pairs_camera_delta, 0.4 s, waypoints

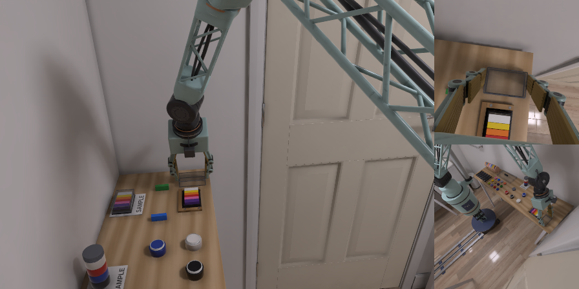R -90 102 1113, -1 64 77, 99 -7 7, 94. Camera 618, -3 -90 -44

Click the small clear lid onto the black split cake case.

position x=-1 y=-31 z=-27 rotation rx=-1.3 ry=-6.0 rz=-3.6 grip=-6
